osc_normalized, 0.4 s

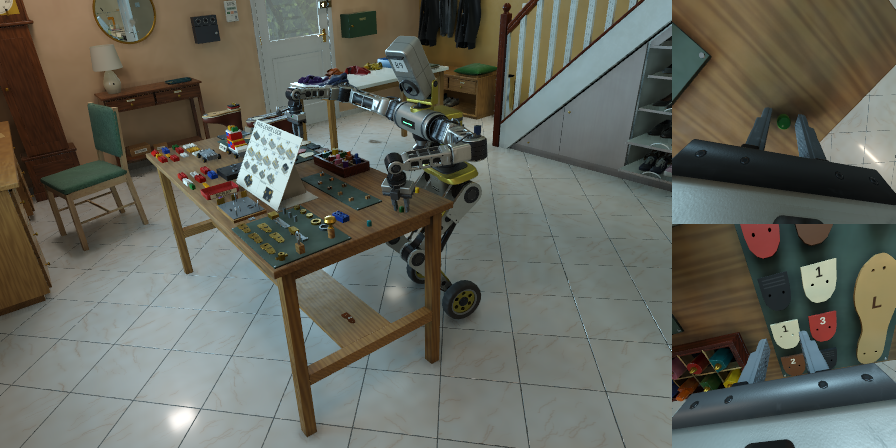R 501 -400 921, -1 0 -100, 19 -98 0, 42. L 365 395 815, -23 -20 -95, -66 75 0, 34. Base. Camera 1158 1874 1609, -30 -84 -45, -92 37 -8

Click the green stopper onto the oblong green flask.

[0.000, 0.000, 0.000, 0.000, 0.000, 0.000, 0.24, 0.002, -0.001, -0.002, 0.012, 0.007, -0.001, 1.00, 0.000, 0.000, 0.000]
